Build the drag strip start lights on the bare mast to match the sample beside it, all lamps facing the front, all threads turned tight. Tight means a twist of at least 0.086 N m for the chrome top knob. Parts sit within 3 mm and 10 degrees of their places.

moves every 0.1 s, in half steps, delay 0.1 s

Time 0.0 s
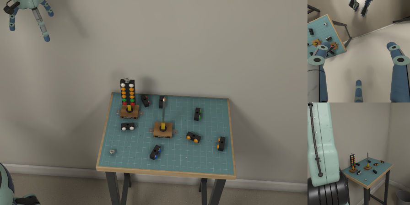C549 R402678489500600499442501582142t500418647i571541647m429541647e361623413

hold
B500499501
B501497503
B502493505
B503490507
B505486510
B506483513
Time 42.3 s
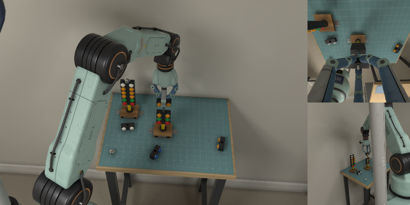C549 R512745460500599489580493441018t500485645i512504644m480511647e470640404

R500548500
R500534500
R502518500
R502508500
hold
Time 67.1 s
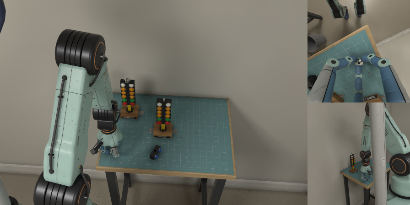C549 R461786432500600500454500589018t500484646i515508646m484509646e456639409

hold
Ri485494492
R500498500
R504480501500492500500
R513458508502482500500
R534438519502458500500
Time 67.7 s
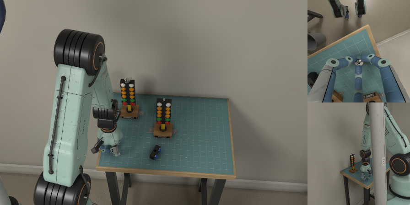C549 R462781432500600500448500586018t500484646i515508646m484509646e456636405

R555424527502434500500
R568418531502424498500
R574414532502424498500i485494493m516493492
R574412530500426498500
R571412527500428498500
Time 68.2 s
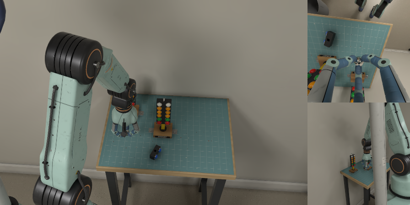C549 R480759440500600502407499536018t500484646i515508646m484509646e456629390

R570414529499430496500
R570414531499432496500
R573414535498430498500
R573420537498430498500
R576430544498428498500
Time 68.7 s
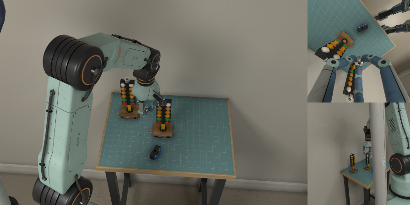C549 R499735449500600501404500471018t500484646i515508646m484509646e458627386

R570446545498432498500
R553472540498450498500
R537494530500468498500
R517504515500486500500
R505502505500496500500
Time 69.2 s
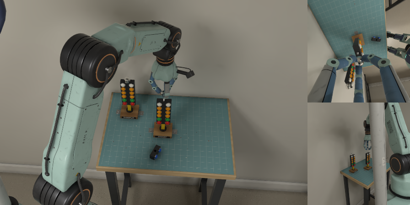C549 R512728458499600500423499436018t500484646i515508646m484509646e465632393

hold
hold
R500516502
R500532502
R500532502i484495492m516494492
